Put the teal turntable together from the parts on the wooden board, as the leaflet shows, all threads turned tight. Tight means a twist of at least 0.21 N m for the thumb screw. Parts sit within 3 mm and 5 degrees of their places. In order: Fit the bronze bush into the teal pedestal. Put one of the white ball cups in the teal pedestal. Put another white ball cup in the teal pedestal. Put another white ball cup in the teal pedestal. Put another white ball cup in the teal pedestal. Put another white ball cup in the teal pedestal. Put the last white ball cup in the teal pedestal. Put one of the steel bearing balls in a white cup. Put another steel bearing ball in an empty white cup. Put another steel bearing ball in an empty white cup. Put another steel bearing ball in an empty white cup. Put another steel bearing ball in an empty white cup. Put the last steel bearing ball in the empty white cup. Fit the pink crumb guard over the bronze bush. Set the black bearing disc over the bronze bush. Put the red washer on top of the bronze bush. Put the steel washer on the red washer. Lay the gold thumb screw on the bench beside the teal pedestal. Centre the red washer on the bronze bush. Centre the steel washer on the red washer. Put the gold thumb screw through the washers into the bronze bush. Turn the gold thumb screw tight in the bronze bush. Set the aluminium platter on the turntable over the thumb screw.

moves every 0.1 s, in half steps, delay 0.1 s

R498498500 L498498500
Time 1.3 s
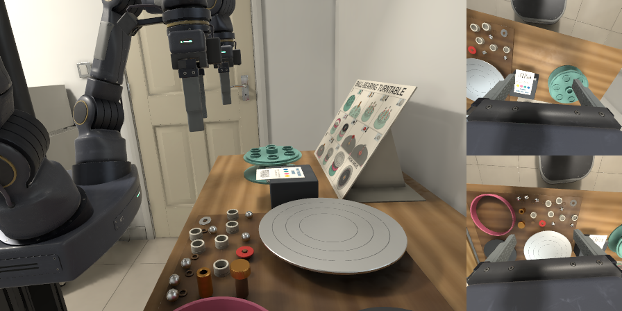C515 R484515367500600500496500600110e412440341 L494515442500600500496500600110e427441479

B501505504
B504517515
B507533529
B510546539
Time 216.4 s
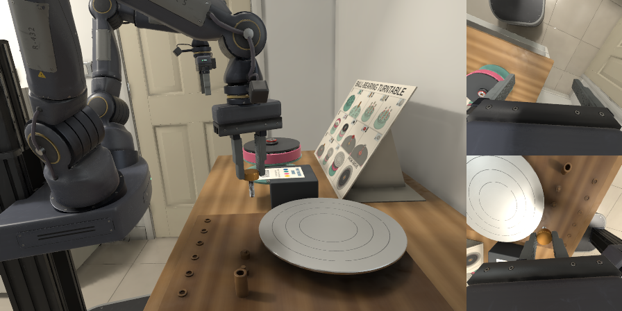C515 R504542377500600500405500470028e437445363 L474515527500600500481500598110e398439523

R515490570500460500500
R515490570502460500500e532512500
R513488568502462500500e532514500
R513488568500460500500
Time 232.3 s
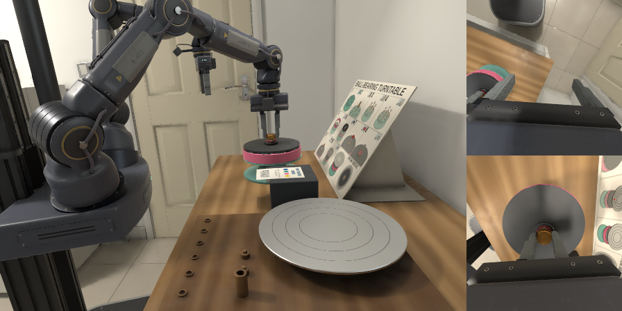C515 R526548474500600500597500476028e465463432 L474515527500600500481500598110e398439523

hold
R498498500502500500510
R498498500502500500509
hold
hold
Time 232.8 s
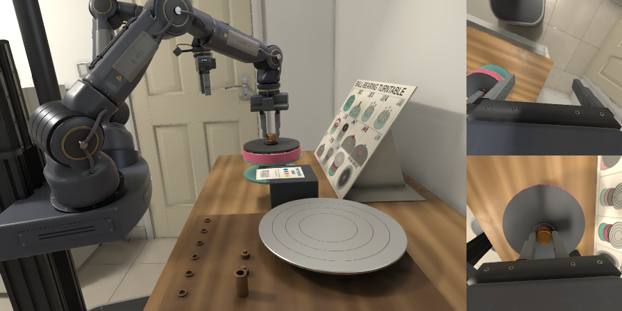C515 R526548475500600500597500475036e465463432 L474515527500600500481500598110e398439523

R498500496500492500500
R498500496500454500500
R498498498500410500500
R500498498500386500500
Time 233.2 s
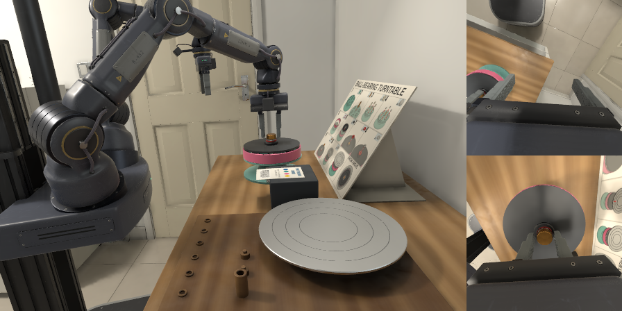C515 R526548475500600500599500487037e466463431 L474515527500600500481500598110e398439523

R500498498500380498500
R498498498500380498500
R498498498500380500500
R498498498500384500500
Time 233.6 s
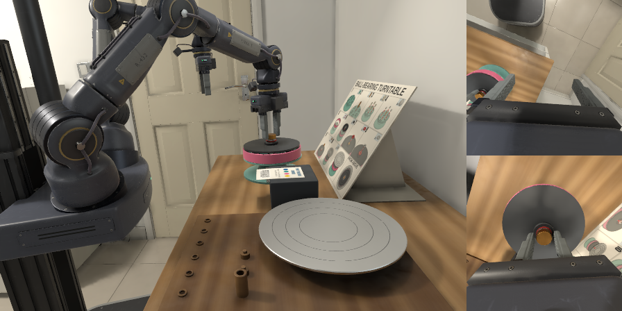C515 R526548475500600500577500564037e469463427 L474515527500600500481500598110e398439523

R498500498500380500500
R498498498500382500500
R498498498500380500500
R498498498500382500500
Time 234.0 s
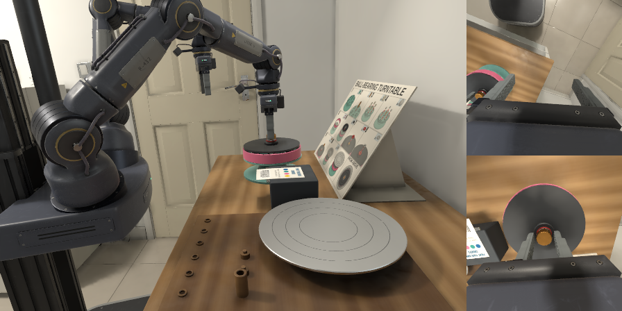C515 R526548475500600500494500600037e473465421 L474515527500600500481500598110e398439523

R498500498500380500500
R498500498500382500500
R498500498500380500500
R498498498500384500500
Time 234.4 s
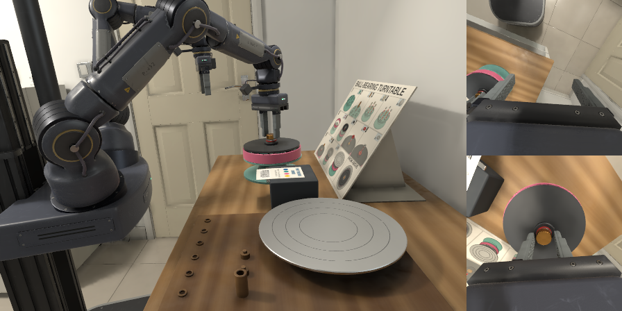C515 R526548475500600500428500569037e476467418 L474515527500600500481500598110e398439523

R498498498500382500500e520520480
R500498498500382500500
R500500498500382500500
R498498500500380498500
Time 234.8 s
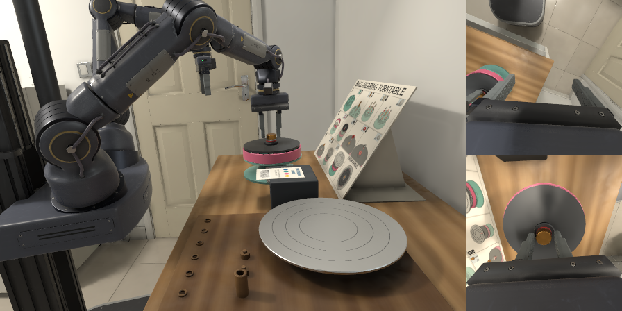C515 R526548474500600500400500495037e479470414 L474515527500600500481500598110e398440523

R498498500500382498500
R498498498500382500500
R498500498500380500500
R498498498500380500500
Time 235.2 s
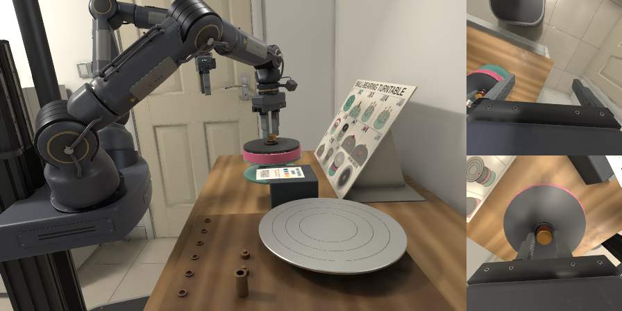C515 R526548474500600500437500422037e482473412 L474515527500600500481500598110e398440523

R498498498500382500500
R498498500500380500500
R498500500500388500500e516522488
R498498498500430500500
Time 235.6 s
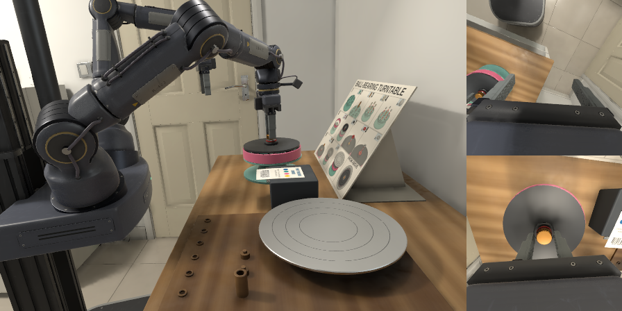C515 R526548474500600500517500402037e485476409 L474515527500600500481500598110e398440523

R498498496500472500500
hold
R498500500502500500463
hold
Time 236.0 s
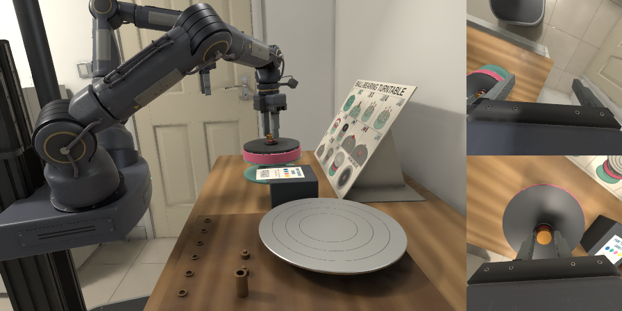C515 R526548474500600500547500412037e486478408 L474515527500600500481500598110e398439523

R498498500500500500500
R498498500
hold
hold
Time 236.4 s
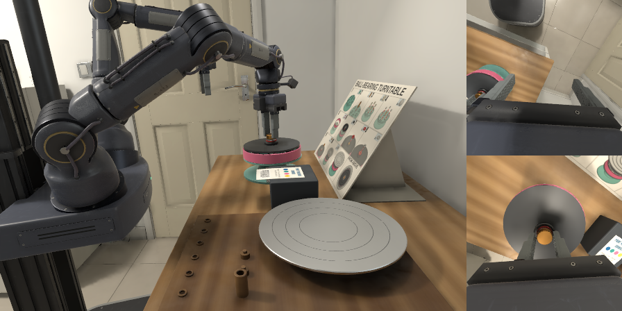C515 R526548474500600500547500412028e486478408 L474515527500600500481500598110e398439523

R498500500500508500500
R498500500500546500500
R498500500502590500500
R498500498500612500500
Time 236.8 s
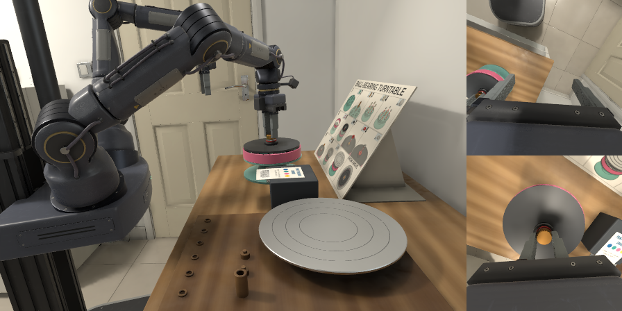C515 R526548474500600500536500407028e486477408 L474515527500600500481500598110e398439523

R498500498500618500500
R498500498500620500500
R498500498500618500500
R498500498500618500500
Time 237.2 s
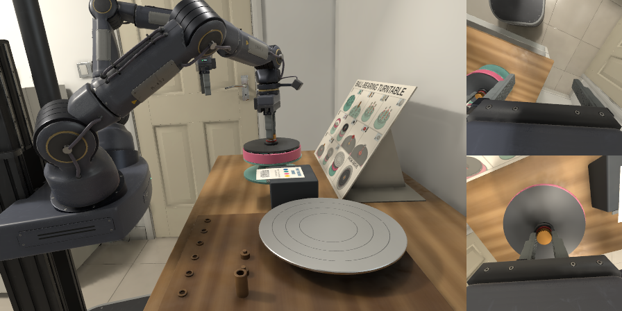C515 R526548474500600500457500410028e483474411 L474515527500600500481500598110e398439523

R498500498500620500500e490490512
R498500498500618500500
R498500498500618500500
R498500498500618500500
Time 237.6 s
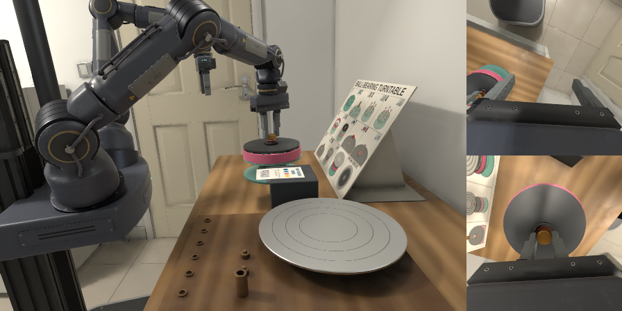C515 R526548475500600500402500482028e480470414 L474515527500600500481500598110e398439523

R498500498500620500500
R498500498500618500500
R498500498500618500500
R496500498500618500500
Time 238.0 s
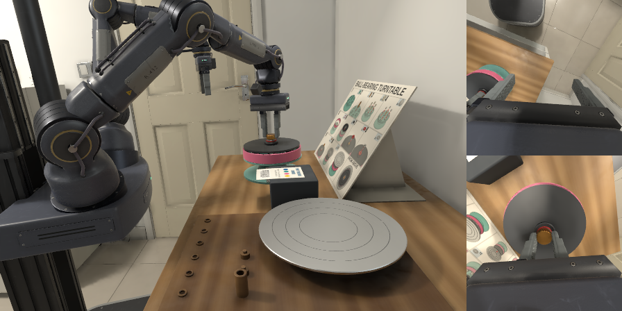C515 R526548475500600500415500552028e477468417 L474515527500600500481500598110e398439523

R496500498500616500500
R496500498500620500500
R496500498500620500500
R496500498500618500500e488496518
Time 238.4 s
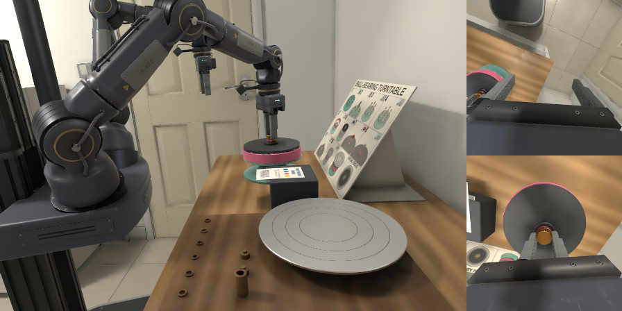C515 R526548474500600500482500598028e473465421 L474515527500600500481500598110e398439523

R496500498500616500500
R496500500500620502500
R496500500500618500500
R496500500500620500500
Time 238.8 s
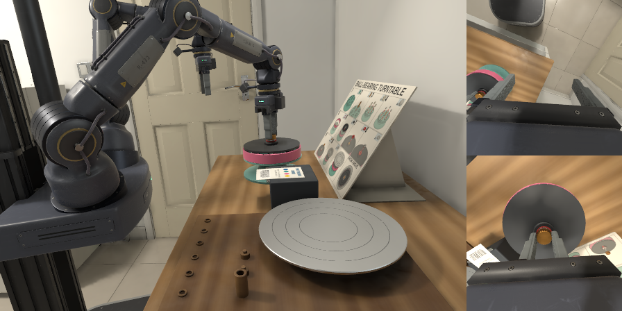C515 R526548474500600500561500579028e470464425 L474515527500600500481500598110e398440523

R498500500500618500500
R498500500500616500500
R498500500500612500500
R498500500500572500500
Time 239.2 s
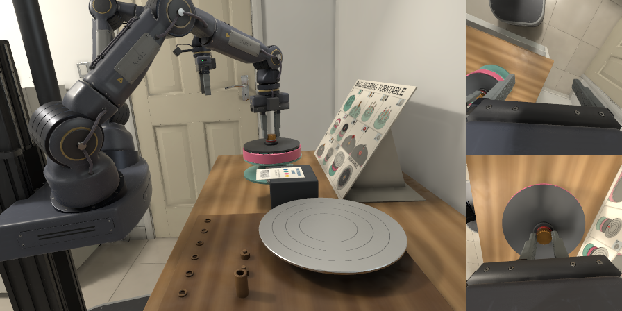C515 R526548474500600500600500508028e466463430 L474515527500600500481500598110e398440523

R498500500502530500500
hold
hold
R498500500500500500510
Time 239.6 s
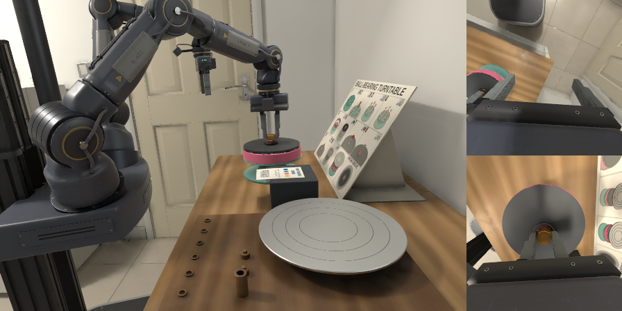C515 R526548474500600500597500475028e465463432 L474515527500600500481500598110e398440523

hold
hold
hold
R498498496500490500500
R498498496500452500500
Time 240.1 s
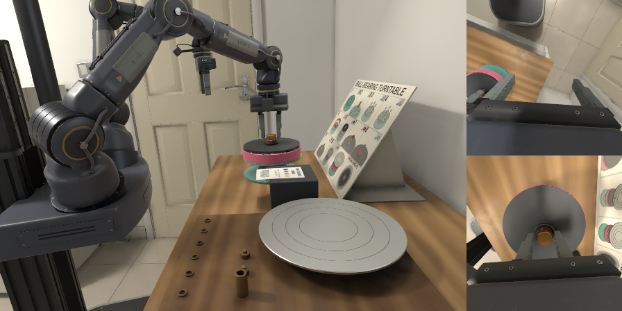C515 R526549475500600500597500475038e465463433 L474515527500600500481500598110e398440523

R498498498500410500500
R500498498500386500500
R500498498500382500500
R498498498502382500500
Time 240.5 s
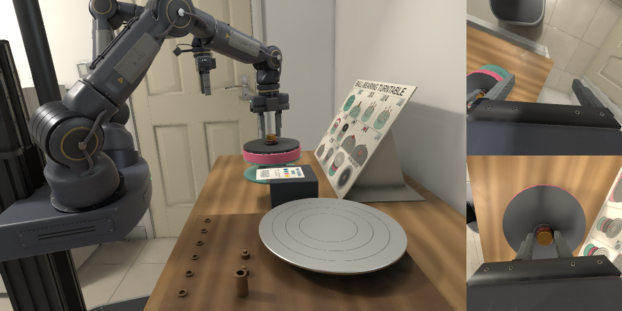C515 R526549475500600500593500537038e468464428 L474515527500600500481500598110e398440523

R498498498502382500500
R498498498500380500500
R498498498500380500500
R498498498500382500500
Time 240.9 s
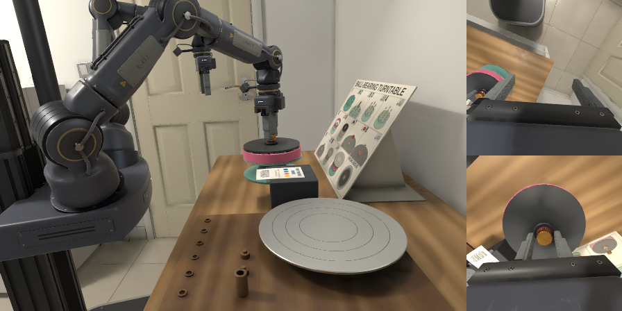C515 R526549475500600500535500594038e472465424 L474515527500600500481500598110e398440523

R498498498500382500500e522512474
R498500498500382500500
R500500498500382500500
R498500498500384500500
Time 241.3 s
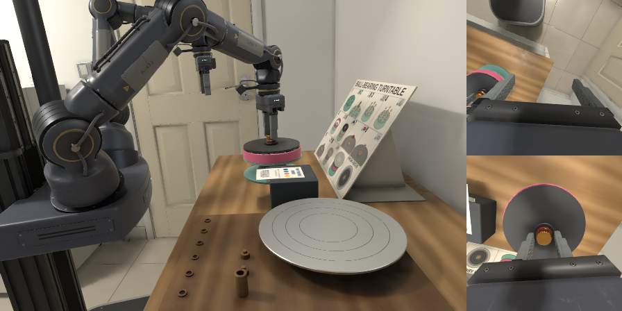C515 R526548474500600500463500593038e475466420 L474515527500600500481500598110e398439523

R498498500500382500500
R498498498500382500500
R498498498500380500500
R498498498500382500500
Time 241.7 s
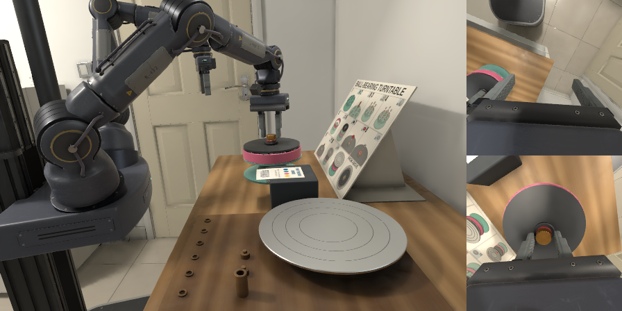C515 R526549475500600500406500535038e478469416 L474515527500600500481500598110e398439523

R498500498500380500500
R498500498502382500500
R498500498502382500500
R498498500500382500500
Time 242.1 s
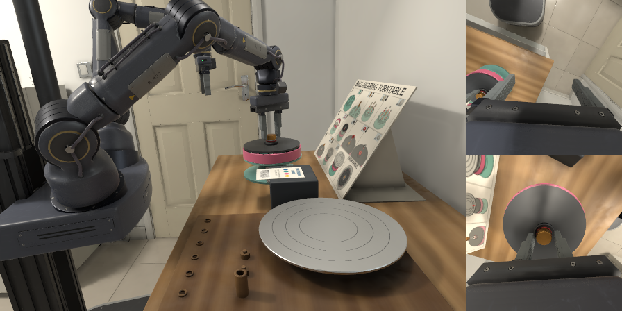C515 R526549474500600500412500453038e481471413 L474515527500600500481500598110e398439523

R498498500500382498500e516522486
R498498498500384498500
R500498496500382500500
R498498498500382500500
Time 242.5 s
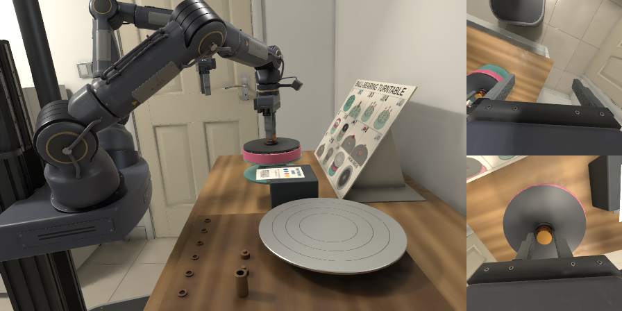C515 R526549474500600500475500403038e484475410 L474515527500600500481500598110e398440523

R498500500500388500500
R498500498500426500500
hold
hold
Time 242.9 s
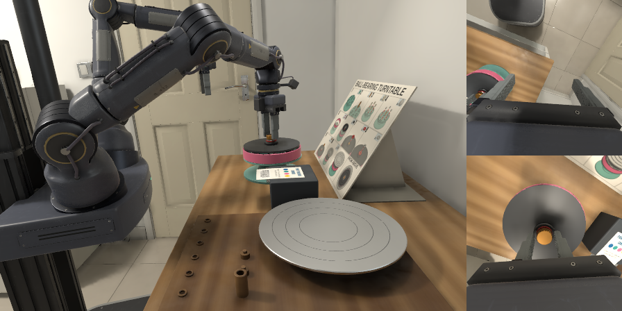C515 R526549474500600500545500411038e486478408 L474515527500600500481500598110e398440523

R498498500500500500462
hold
hold
hold
hold
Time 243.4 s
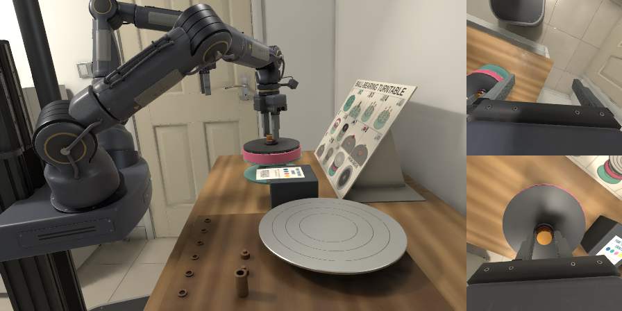C515 R526549474500600500547500412038e486478408 L474515527500600500481500598110e398440523

hold
hold
hold
R498498500500508500500
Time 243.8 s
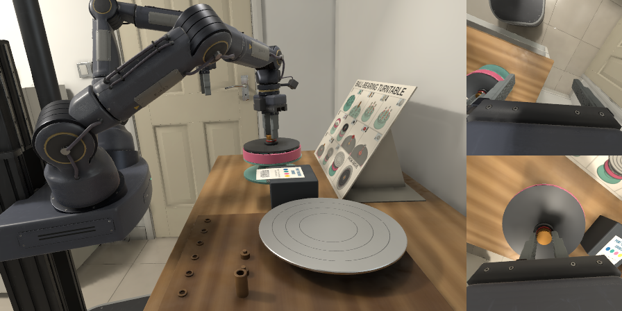C515 R526549474500600500547500412028e486478408 L474515527500600500481500598110e398440523

R498498500500546500500
R498498500500590500500
R498498500500612498500
R498498498500618498500e492486508
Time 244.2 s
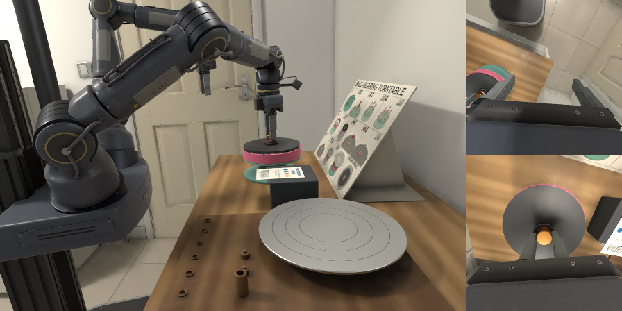C515 R526549474500600500508500400028e485477409 L474515527500600500481500598110e398440523

R498498498500620500500
R498498498500622500500
R498498498500620500500
R498498498500620500500
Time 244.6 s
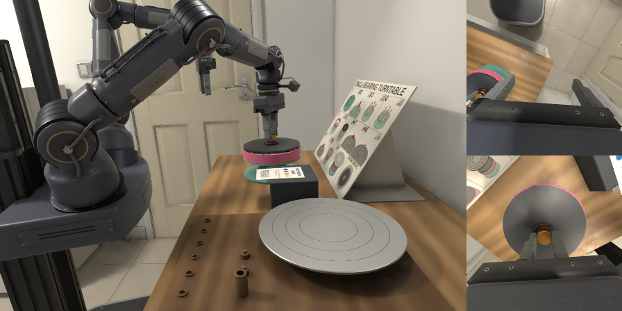C515 R526549475500600500431500428028e483473411 L474515527500600500481500598110e398439523

R498498498500618500500
R498498498500620500500
R498498498500618500500
R498498498500620500500
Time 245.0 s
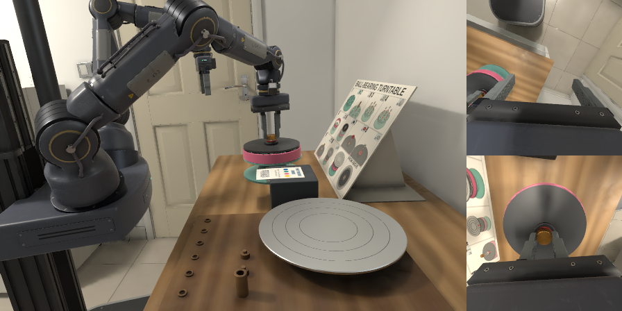C515 R526549475500600500400500503028e480470414 L474515527500600500481500598110e398439523

R498498498500618500500
R498498498500618500500
R498498498500618500500e488494516
R496498498500620500500
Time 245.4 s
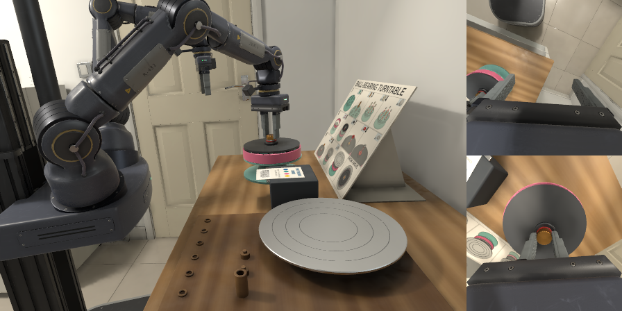C515 R526549475500600500435500576028e476467418 L474515527500600500481500598110e398439523

R496498498500620500500
R496498498500620500500
R496498498500618502500
R496498498500618502500
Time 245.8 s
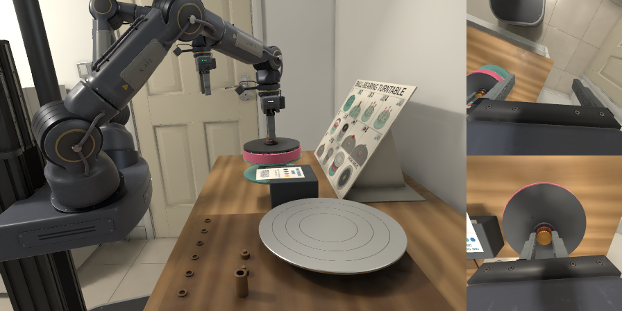C515 R526549474500600500524500597028e472465423 L474515527500600500481500598110e398440523

R496498500500618500500
R496498500500618500500
R498498500500618500500
R498498500500620500500
